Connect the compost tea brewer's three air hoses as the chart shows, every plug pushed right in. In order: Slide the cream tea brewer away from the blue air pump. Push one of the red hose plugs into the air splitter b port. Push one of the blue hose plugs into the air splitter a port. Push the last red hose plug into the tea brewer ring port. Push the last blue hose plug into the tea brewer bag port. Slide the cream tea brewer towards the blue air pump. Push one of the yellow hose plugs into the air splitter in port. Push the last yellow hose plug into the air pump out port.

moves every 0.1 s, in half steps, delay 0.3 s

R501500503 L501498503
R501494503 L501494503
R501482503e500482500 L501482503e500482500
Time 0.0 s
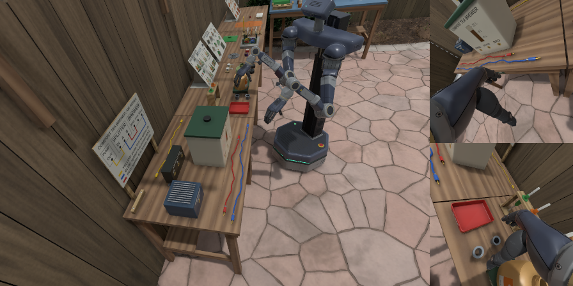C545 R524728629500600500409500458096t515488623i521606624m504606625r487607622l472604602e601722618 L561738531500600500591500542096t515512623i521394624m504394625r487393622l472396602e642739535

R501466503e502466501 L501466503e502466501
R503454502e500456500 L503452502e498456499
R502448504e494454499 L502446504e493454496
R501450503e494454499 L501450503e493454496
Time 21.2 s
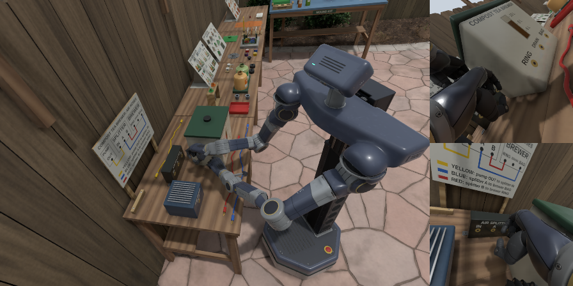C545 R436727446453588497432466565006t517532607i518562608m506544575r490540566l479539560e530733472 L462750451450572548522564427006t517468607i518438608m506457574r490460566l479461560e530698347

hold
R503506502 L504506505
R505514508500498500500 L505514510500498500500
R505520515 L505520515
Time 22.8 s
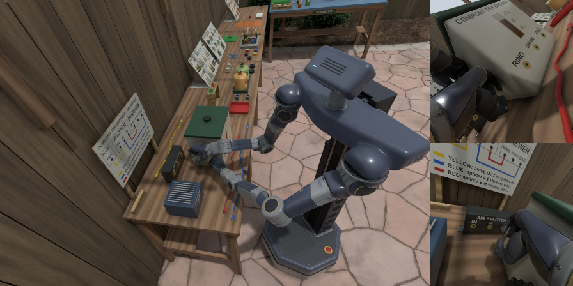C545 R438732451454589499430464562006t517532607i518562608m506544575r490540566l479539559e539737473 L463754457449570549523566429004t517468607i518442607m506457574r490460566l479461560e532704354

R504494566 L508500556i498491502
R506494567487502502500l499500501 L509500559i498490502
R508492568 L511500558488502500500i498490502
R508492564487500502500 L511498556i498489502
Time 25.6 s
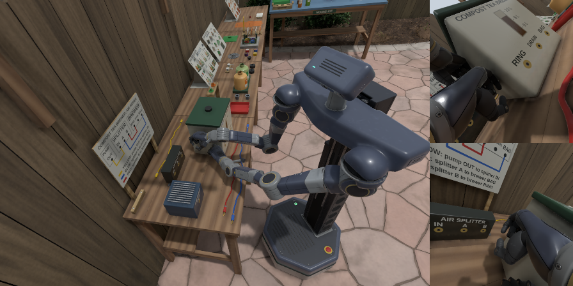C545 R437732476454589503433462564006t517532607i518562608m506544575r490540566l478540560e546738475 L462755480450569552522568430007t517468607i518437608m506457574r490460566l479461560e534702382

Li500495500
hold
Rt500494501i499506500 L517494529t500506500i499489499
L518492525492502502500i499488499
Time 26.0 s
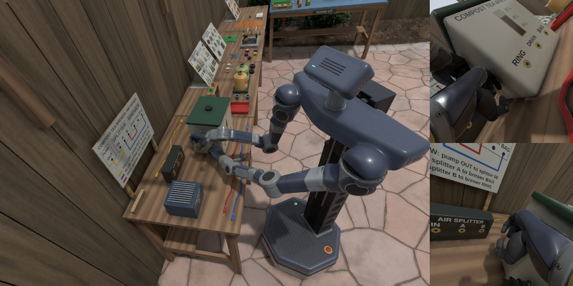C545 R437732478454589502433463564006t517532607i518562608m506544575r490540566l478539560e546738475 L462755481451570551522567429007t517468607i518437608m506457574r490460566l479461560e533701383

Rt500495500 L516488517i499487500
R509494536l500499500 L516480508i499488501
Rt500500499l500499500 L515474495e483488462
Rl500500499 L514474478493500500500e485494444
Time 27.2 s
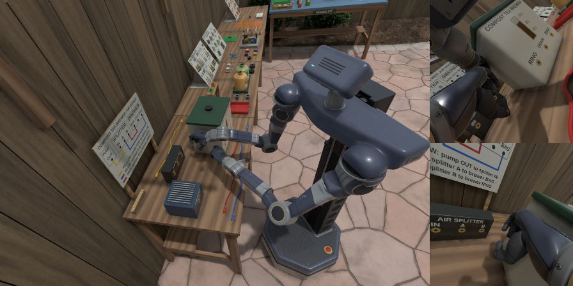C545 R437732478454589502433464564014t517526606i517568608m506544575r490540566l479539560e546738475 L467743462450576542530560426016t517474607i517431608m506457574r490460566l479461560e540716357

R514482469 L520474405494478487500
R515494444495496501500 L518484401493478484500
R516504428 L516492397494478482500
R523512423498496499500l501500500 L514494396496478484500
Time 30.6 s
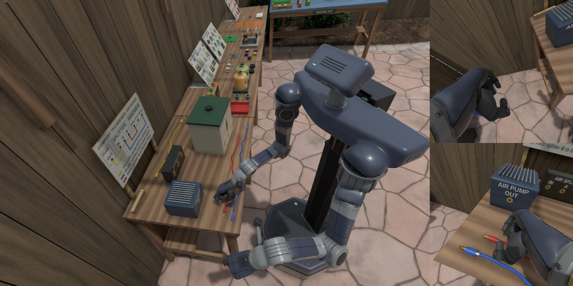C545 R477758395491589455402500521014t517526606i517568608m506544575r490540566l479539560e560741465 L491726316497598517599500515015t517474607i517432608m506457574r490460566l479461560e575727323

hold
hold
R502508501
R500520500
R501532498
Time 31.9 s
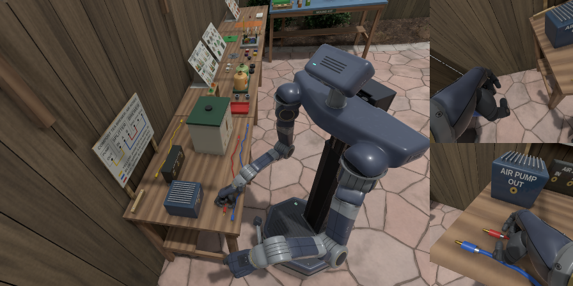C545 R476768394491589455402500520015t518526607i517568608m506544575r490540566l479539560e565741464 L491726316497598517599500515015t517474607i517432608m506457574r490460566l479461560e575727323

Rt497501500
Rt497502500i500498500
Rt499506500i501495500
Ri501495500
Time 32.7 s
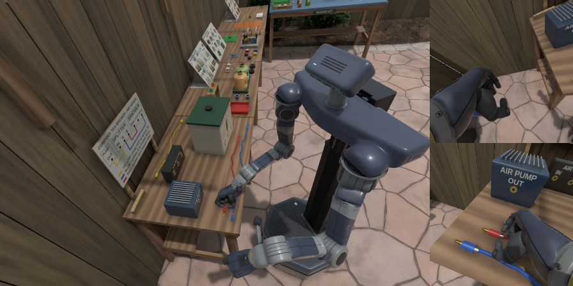C545 R477769394492589455402501520012t519527607i518564608m506544575r490540566l479539560e564741464 L491726316497598517599500515015t517474607i517432608m506457574r490460566l479461560e575727323

Ri501495500
Ri501495500
Ri501494499
Ri500495499
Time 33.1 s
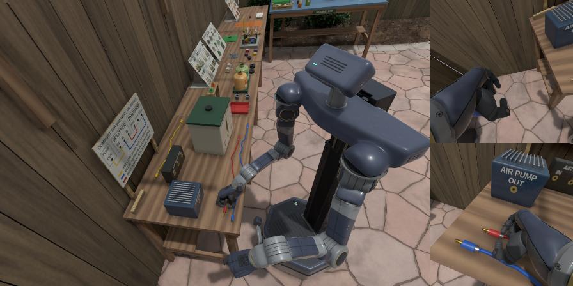C545 R477769394492589455402501520009t519527607i518559608m506544575r490540566l479539560e564741464 L491726316497598517599500515015t517474607i517432608m506457574r490460566l479461560e575727323

Ri500495499
R500510500i500496499
Rt498503499i500499499
Rt500513495i502491494m500500498r500500498l500501498
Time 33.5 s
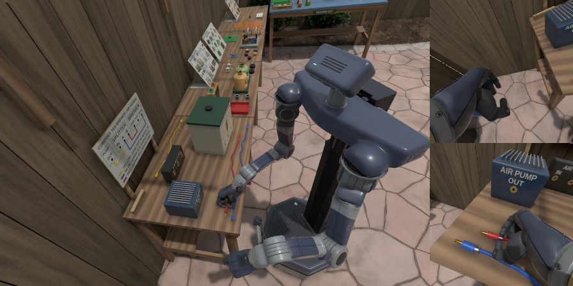C545 R477769394492589455402501520006t519526607i519552608m506544575r490540566l479539560e564741464 L491726316497598517599500515015t517474607i517432608m506457574r490460566l479461560e574727323

Rt501522489i504484487m500500497r500500497l501500497
Rt501526485i505479482m500500497r500500497l501501497
Rt501526484i506477480m500500497r500500497l501501497
Rm500500497r500500497
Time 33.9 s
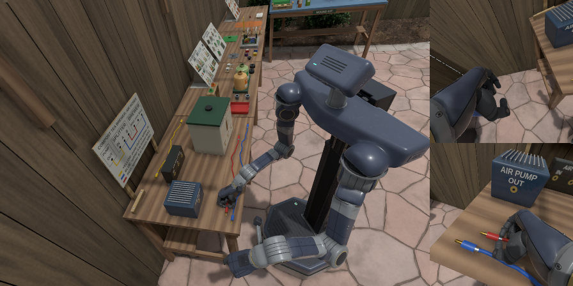C545 R477769394492589455402502520005t519527607i519551608m506544574r490540566l479539559e564741464 L491726316497598517599500515015t517474607i517432608m506457574r490460566l479461560e574727323

Rt501525482i506476478m500500497r500500497l500500498
Rt501525482m500500497r500500497l500500498
hold
R499510502t501525482i507475477m500500497r500501497l500501498
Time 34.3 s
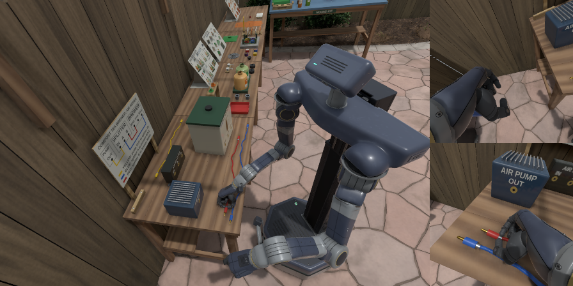C545 R477769394491589455402500520002t520531608i519552610m506544570r490540562l479540555e564741464 L491726316497598517599500515015t517474607i517432608m506457574r490460566l479461560e574727323

R499504502501502498500
R501492503500504500500m500500497l500501498
R501478503m500500497r499501499
R501466505500506500500
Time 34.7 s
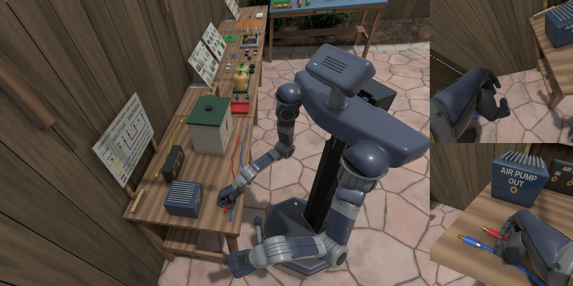C545 R477769394491589455402500520000t520533608i519552609m506544567r490540559l479540553e565741464 L491726316497598517599500515015t517474607i517432608m506457574r490460566l479461560e574727323

R500460512500510500500
R498464522502516501500m500501499r500501499l500501500
R494472534502522501500 L502500501
R492478544501526498500
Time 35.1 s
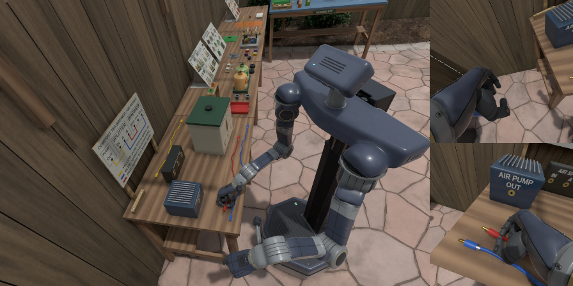C545 R476765394490589456403500524000t520533608i519552609m506544563r490541557l478541551e562741464 L491726316497598517599500515015t517474607i517432608m506457574r490460566l479461560e574727323

R490486555501532498500
R488494563503536499500
R488496565504536498500
R487498567504536498500
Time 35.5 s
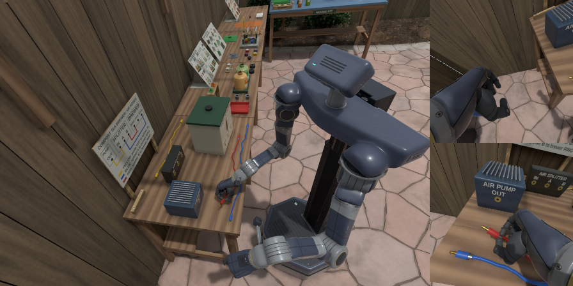C545 R475758401483590459408500539000t520533608i519552609m506545562r490542556l478542551e561741464 L491726316497598517599500515015t517474607i517432608m506457574r490460566l479461560e575727323

R486498566503538499500
R483498567503538499500
R477498568502536497500e464498513
R470498568502536497500e450496517
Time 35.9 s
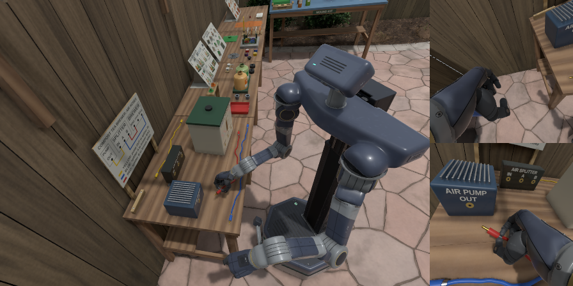C545 R471757416474591467422500563000t520533608i519552609m506545562r490542556l478542551e561741464 L491726316497598517599500515015t517474607i517432608m506457574r490460566l479461560e575727323

R461500572502538497500e447494514
R455500571502538497500e441490513
R447500571502536497500e435486514
R444500573502536497500e432482515
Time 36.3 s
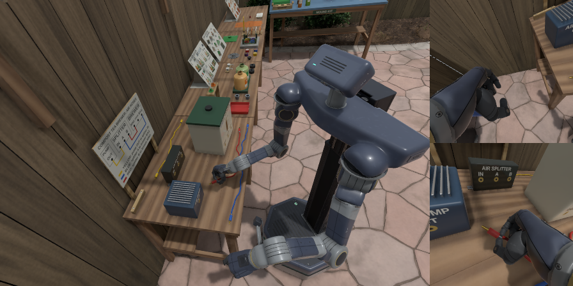C545 R465757431467591477443500582000t520533608i519552609m506545562r490542556l478542551e555741466 L491727316497598517599500515015t517474607i517432608m506457574r490460566l479461560e575727323

R443500575501538498500e432480512
R443500575501538498500e433476511
R444500573499536497500t500521486i505478482r500501499l500500499e434472509
R446500570499534497500t500517489i505481486m500501499
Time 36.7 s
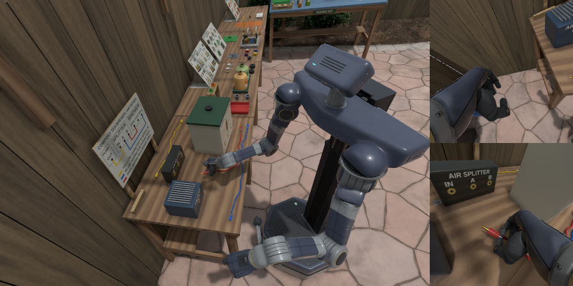C545 R454757447464593488469500595000t520533608i519552609m506545562r490542556l478542551e541738469 L491726316497598517599500515015t517474607i517432608m506457574r490460566l479461560e575727323

R451500566501534498500i505480485
R460498558501530498500t500520486i505478482m500500501
R471498548499524497500t501522484i506477480m500499501
R479498534499518497500t501524482i506475478
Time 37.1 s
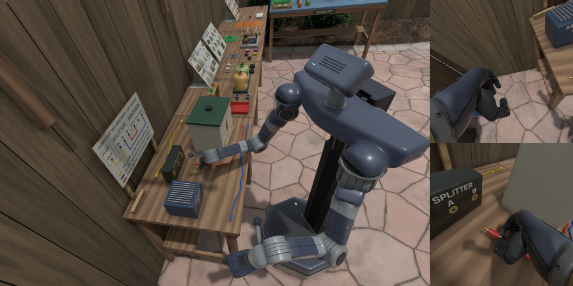C545 R441758464464593498497501600000t520533608i519552609m506545562r490543555l478542550e527732471 L491726316497598517599500515015t517474607i517432608m506457574r490460566l479461560e575727323

R488498523500512500500t500521485i505477481
R496498514502506501500t500517489i505481486m500501499r500501499
Rt499512492i503484489
Ri503485489
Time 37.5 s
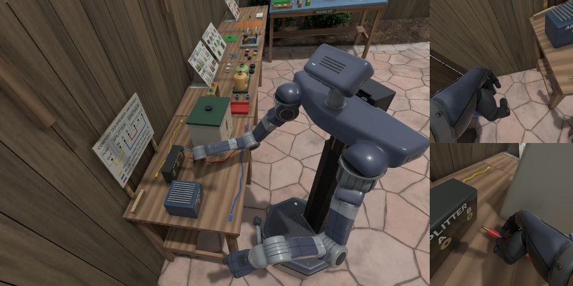C545 R433758475467594505516500599000t520533608i519552609m506545563r490543555l478542550e518726471 L491726316497598517599500515015t517474607i517432608m506457574r490460566l479461560e575727323

hold
hold
R496498502m500499501r500500501
R491498504
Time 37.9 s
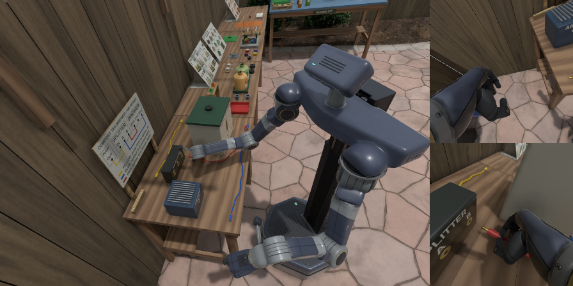C545 R432758477466594507519500598001t520533608i519552609m506546562r490544555l478542550e517726471 L491726316497598517599500515015t517474607i517432608m506457574r490460566l479461560e575727323

R485496502
R482496503
R484496504
R489496503
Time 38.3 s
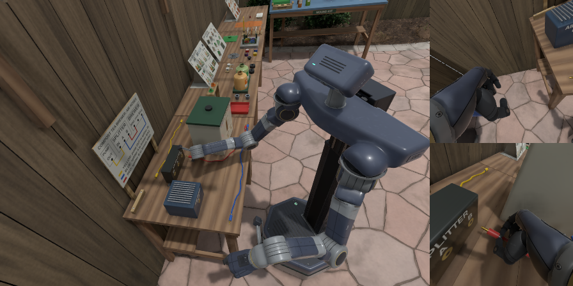C545 R431758477466594507519500598001t520533608i519552609m506545562r490544555l478542550e516725471 L491726316497598517599500515015t517474607i517432608m506457574r490460566l479461560e575727323

hold
hold
hold
hold
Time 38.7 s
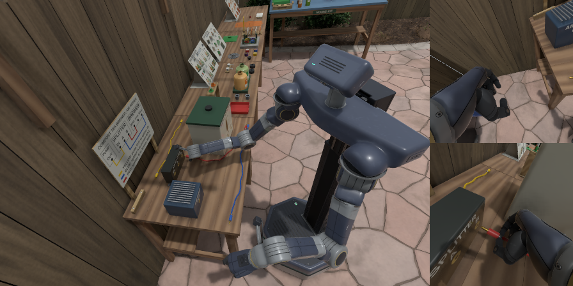C545 R427757478466594507519500598001t520533608i519552609m506545563r490544556l478542550e513722471 L491726316497598517599500515015t517474607i517432608m506457574r490460566l479461560e575727323

R498502503
R494504506
R491502504
R489500503
R491496504
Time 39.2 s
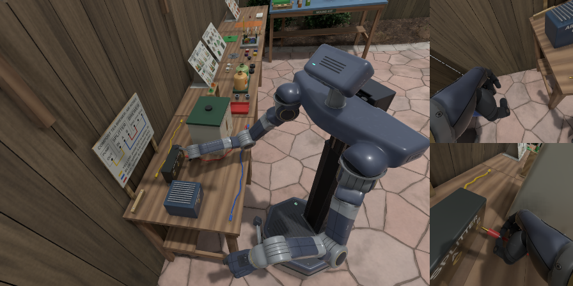C545 R426758478466594507519500598001t520533608i519552609m506545563r490544556l478542550e513722471 L491726316497598517599500515015t517474607i517432608m506457574r490460566l479461560e575727323

R491492504
R493490503t499514492i503484489l501500501
R493488503t500516490i504482487
R489490503t500518488i504480484
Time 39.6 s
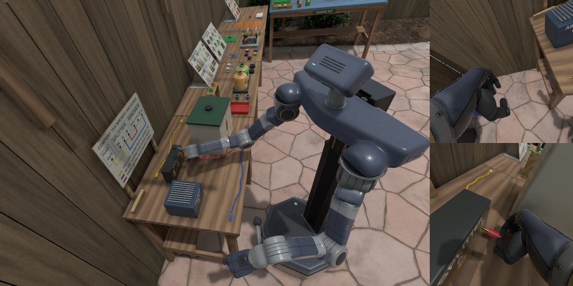C545 R424758479466594507519500598001t520533608i519552609m506545563r490544556l478542550e511721470 L491726316497598517599500515015t517474607i517432608m506457574r490460566l479461560e575727323

R484492500t501521486i505478482
R479492499t501523484i506477480
R479492499t501525482i506475478
R478490498
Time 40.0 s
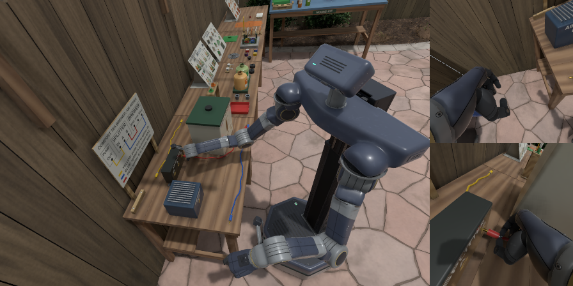C545 R423757479467594507519500598001t519533608i519552609m506545563r490544556l478542551e510720470 L491726316497598517599500515015t517474607i517432608m506457574r490460566l479461560e575727323

R473490498
R473492498
R474492501500498504500
R473492502
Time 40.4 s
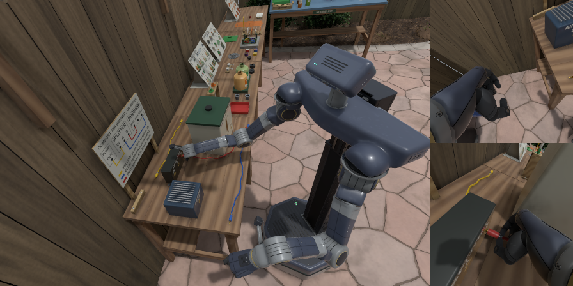C545 R422757479468595507520499598000t519533608i519553609m506545563r490544556l478542551e508718469 L491726316497598517599500515015t517474607i517432608m506457574r490460566l479461560e575727323

hold
R473490502
R471488501
hold
R471488498
R466488498
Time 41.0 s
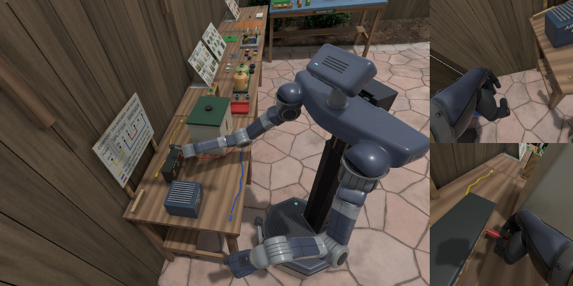C545 R422757479468595507520500598000t519534608i519553609m506545563r490544556l478542551e507717469 L492726316497598517599500515015t517474607i517432608m506457574r490460566l479461560e575727323

R469492497
hold
R472492499
R480494502
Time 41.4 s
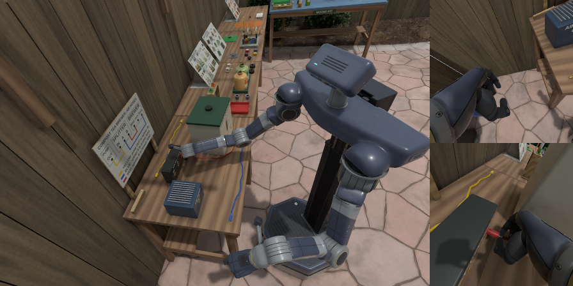C545 R421757479468595507520500598000t519534608i519553609m506545563r490544556l478542551e506716469 L491726316497598517599500515015t517474607i517432608m506457574r490460566l479461560e574727323

R489494503
R493494503
R498496503
Re496494507
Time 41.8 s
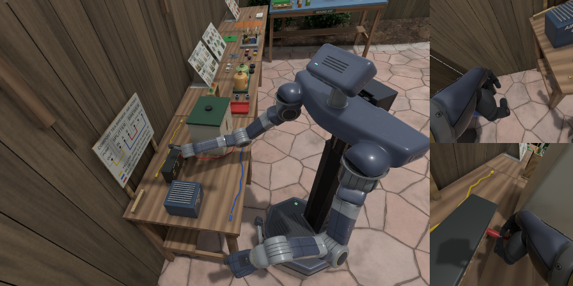C545 R421757479468594507520500598000t519534608i519553609m506545563r490544556l478542551e506717469 L491726316497598517599500515015t517474607i517432608m506457574r490460566l479461560e575727323

hold
hold
hold
Rt502524484i506476480
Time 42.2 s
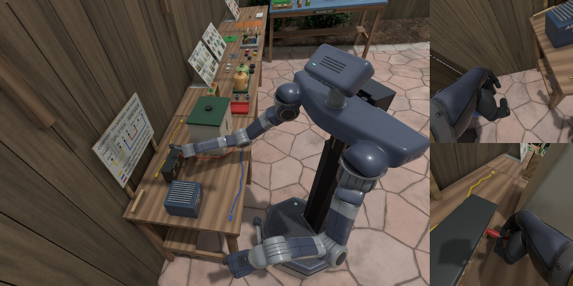C545 R421757480467594506519500598000t519534608i519553609m506545563r490544556l478542551e508718470 L491727316497598517599500515015t517474607i517432608m506457574r490460566l479461560e575727323

Rt500518488i504482486m500500502r500498502l500499501
Rt499504495i501500495m500499507r500499503l501498505
Rt498494498i499513498m500500507r500497508
Rt498492499i498515499m500499509r500498507l500499504
Rt498490500i498514500
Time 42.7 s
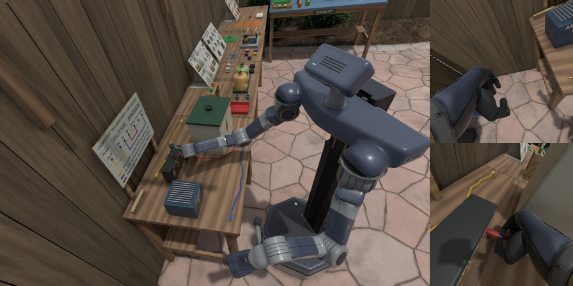C545 R421757480467594506519500598000t519534608i519553609m506545564r490543557l478542551e507717470 L491726316497598517599500515015t517474607i517432608m506457574r490460566l479461560e575727323

Rt499496501i499505501l500500502
Ri500500501r500500502
Rt500501500i500498500l500500502
hold
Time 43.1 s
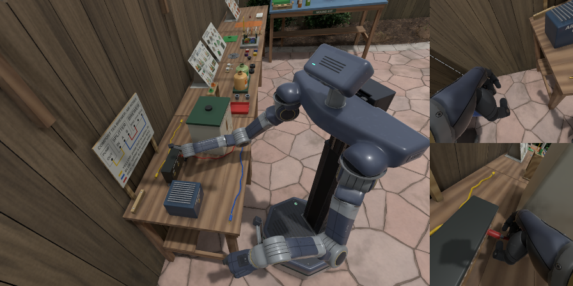C545 R420756480466594507519500598016t517525606i517569607m506543573r490540564l478540556e507717470 L491726316497598517599500515015t517474607i517432608m506457574r490460566l479461560e575727323

hold
R504496500
R504492500l501499501
R507486500
R513478498
R519474495
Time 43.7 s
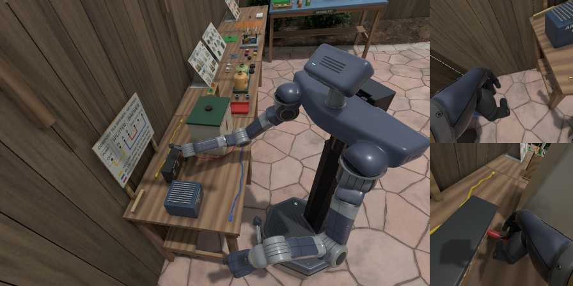C545 R420756480467594507519500598015t517526606i517568607m506543574r490540566l478540559e507717471 L491727316497598517599500515015t517474607i517432608m506457574r490460566l479461560e575727323

R522470490500496500500
R529470480500492500500
R533474469499488502500
R538482457499482502500
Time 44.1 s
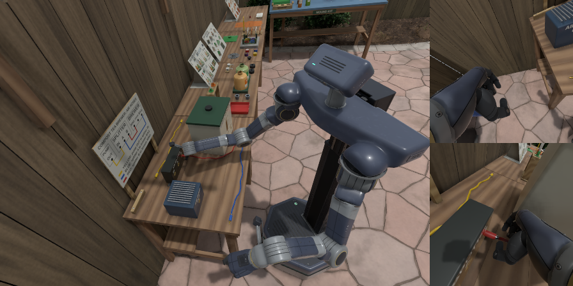C545 R422752479466594507519500598014t517526606i517568607m506543574r490540566l479539559e509718471 L491726316497598517599500515015t517474607i517432608m506457574r490460566l479461560e575727323

R541488448502476501500
R546498436501470503500
R548506429501466503500e543532498
R550508425499466502500e542530500
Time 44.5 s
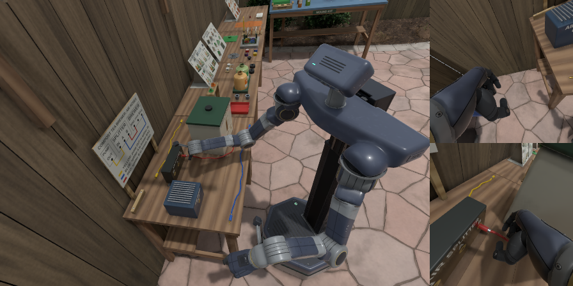C545 R429747472465594503509501600014t517526606i517568607m506543574r490540566l479539559e514723472 L491726316497598517599500515015t517474607i517432608m506457574r490460566l479461560e575727323

R549510422499464502500e543526495
R549510420498462503500
R549510422498464503500
R549510422498464503500
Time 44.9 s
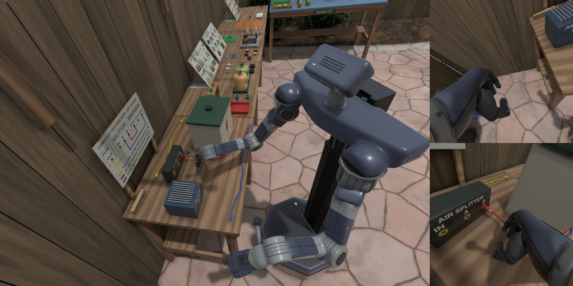C545 R440748457464593494485500599014t517526606i517568607m506543574r490540566l479539559e524730471 L491727316497598517599500515015t517474607i517432608m506457574r490460566l479461560e575727323

R549510422499464502500
R549512422499464502500
R549512422498462503500e534512497
R549510422496462502500
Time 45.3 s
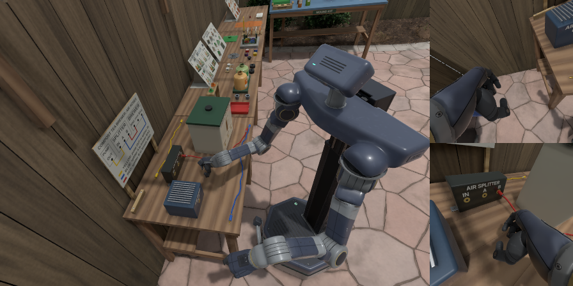C545 R450750438465592483457500590014t517526606i517568607m506543574r490540566l479539559e534735469 L491726316497598517599500515015t517474607i517432608m506457574r490460566l479461560e575727323

R548510424496464502500
R549510422498464503500
R549510422497464501500
R548510421497464501500
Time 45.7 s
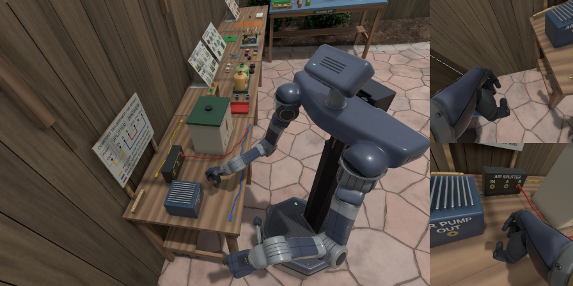C545 R461752420469591473433500575014t517526606i517568607m506543574r490540566l479539559e543738468 L491727316497598517599500515015t517474607i517432608m506457574r490460566l479461560e575727323

R547510423496464502500
R545510429496466502500
R540508438497470501500e496498502
R533506450497474501500e489496503
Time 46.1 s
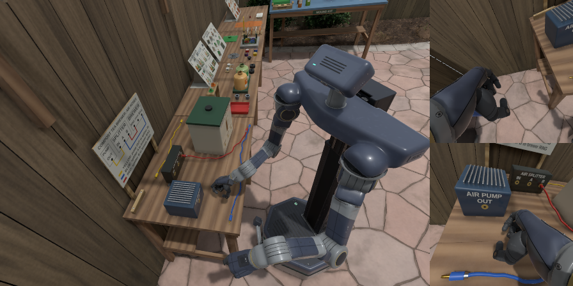C545 R472755402477590464416500553014t517526606i517568607m506543574r490540566l479539559e548740466 L491726316497598517599500515015t517474607i517432608m506457574r490460566l479461560e575727323

R524504461497480501500e493498500
R519504472498486499500e494500499
R513502482498492499500
R507500492
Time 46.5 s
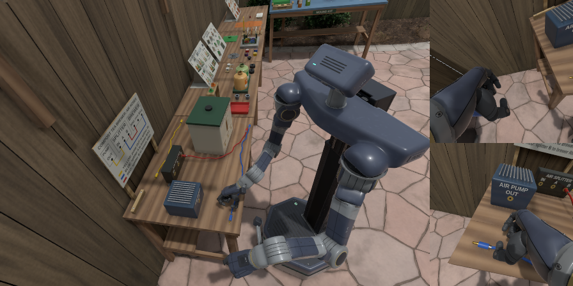C545 R481757387485589458405500532014t517526606i517568607m506543574r490540566l479539559e548740466 L491726316497598517599500515015t517474607i517432608m506457574r490460566l479461560e575727323

R503498499500498500500
hold
hold
R501508503
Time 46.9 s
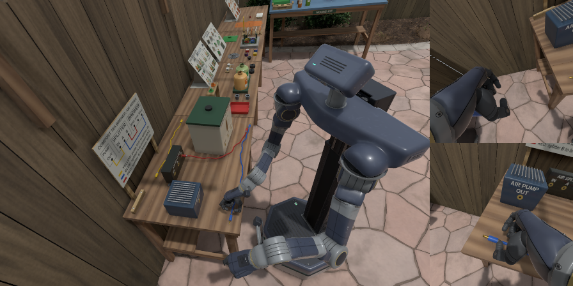C545 R484758382489589456403500525014t517526606i517568607m506543574r490540566l479539559e547740466 L491727316497598517599500515015t517474607i517432608m506457574r490460566l479461560e575727323

R500520500
R498532499
R498538499
R500536500499502502500
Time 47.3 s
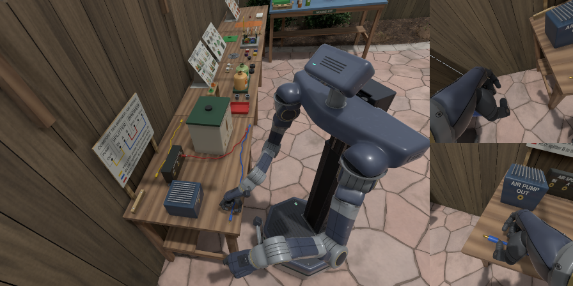C545 R484758383489589456403500525014t517526606i517568607m506543574r490540566l479539559e548740466 L491727316497598517599500515015t517474607i517432608m506457574r490460566l479461560e575727323

R501528503
R501518503
R501512503
hold
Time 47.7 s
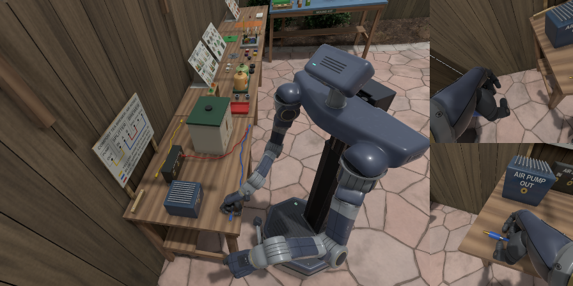C545 R484766382489589456403500525014t517526606i517568607m506543574r490540566l479539559e551740466 L491727316497598517599500515015t517474607i517432608m506457574r490460566l479461560e575727323

R502502501
hold
Rt500500501
Rt500501501i500499500
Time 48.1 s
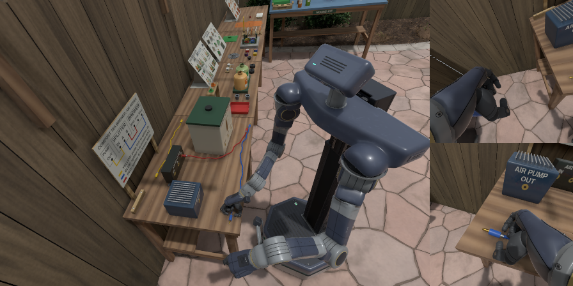C545 R484769382488589456403500526014t517526606i517568607m506543574r490540566l479539559e553740466 L491726316497598517599500515015t517474607i517432608m506457574r490460566l479461560e575727323

Rt501505500i501495500
Rt500505500
Rt500504500i500495500
Ri500495500
hold
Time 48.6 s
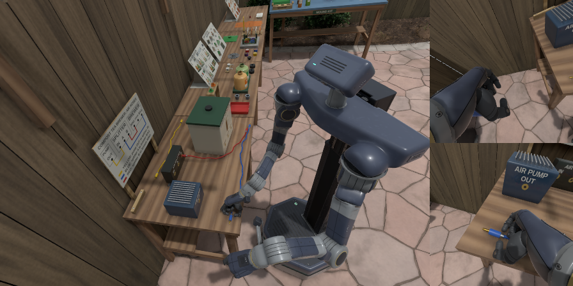C545 R484769382488589456403500526011t518528606i518565608m506543574r490540566l479539559e553740466 L491727316497598517599500515015t517474607i517432608m506457574r490460566l479461560e575727323

Rt500502500i501495500
Rt500503500i501495500
Rt500504500
Ri500501500
